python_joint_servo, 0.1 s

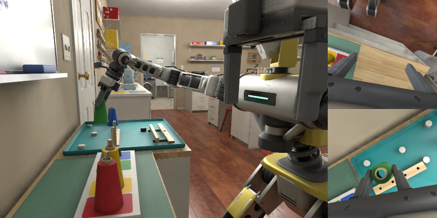R joints 106 67 -88 91 -104 88 46, 524 -433 176, 43 -19 -88, -41 -91 0, 44. L joints 138 57 -101 108 125 -110 55, 340 253 269, 0 0 -100, 0 100 0, 110. Torso joints 225. Base. Camera 535 459 304, -30 -94 -18, -95 31 0
right.servo_j([1.853, 1.178, -1.533, 1.591, -1.815, 1.532, 0.802])
right.gripper.move(0.044)
left.servo_j([2.415, 0.990, -1.762, 1.877, 2.180, -1.920, 0.952])
left.gripper.move(0.110)
torso.move(0.225)
base.move(0.000, 0.000, 0.000)

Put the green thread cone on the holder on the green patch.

right.servo_j([1.881, 1.107, -1.503, 1.660, -1.800, 1.618, 0.925])
right.gripper.move(0.036)
